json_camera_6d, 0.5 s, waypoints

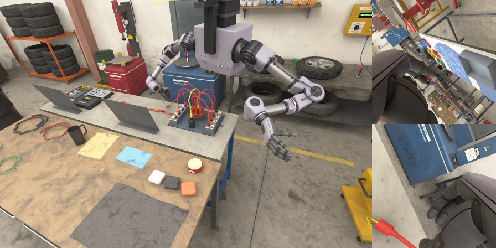R -170 -242 1814, 50 69 52, 12 -65 75, 30, tips 15 24 124, 23 70 125, 5 69 125, -11 40 66, -27 37 59. L 415 87 771, 86 39 -33, 50 -76 41, 96, tips 15 12 123, 26 -105 124, 5 -106 125, -16 -106 122, -40 -102 103. Base. Camera 1019, -8 -79 -61
{"right": {"position": [-0.170, -0.242, 1.814], "rotation": [-0.857, 0.310, 0.412, 0.125, -0.651, 0.749], "gripper": 0.030, "thumb": [0.015, 0.024, 0.124], "index": [0.023, 0.070, 0.125], "middle": [0.005, 0.069, 0.125], "ring": [-0.011, 0.040, 0.066], "little": [-0.027, 0.037, 0.059]}, "left": {"position": [0.415, 0.087, 0.771], "rotation": [0.084, 0.519, 0.851, 0.504, -0.759, 0.413], "gripper": 0.096, "thumb": [0.015, 0.012, 0.123], "index": [0.026, -0.105, 0.124], "middle": [0.005, -0.106, 0.125], "ring": [-0.016, -0.106, 0.122], "little": [-0.040, -0.102, 0.103]}, "base": [0.000, 0.000, 0.000]}

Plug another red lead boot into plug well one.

{"right": {"position": [-0.187, -0.194, 1.857], "rotation": [-0.833, 0.223, 0.507, 0.269, -0.637, 0.722], "gripper": 0.030, "thumb": [0.015, 0.025, 0.124], "index": [0.022, 0.069, 0.125], "middle": [0.005, 0.069, 0.125], "ring": [-0.012, 0.040, 0.065], "little": [-0.027, 0.037, 0.059]}, "left": {"position": [0.415, 0.087, 0.771], "rotation": [0.084, 0.519, 0.851, 0.504, -0.759, 0.413], "gripper": 0.096, "thumb": [0.015, 0.012, 0.123], "index": [0.026, -0.105, 0.124], "middle": [0.005, -0.106, 0.125], "ring": [-0.016, -0.106, 0.122], "little": [-0.040, -0.102, 0.103]}, "base": [0.000, 0.000, 0.000]}
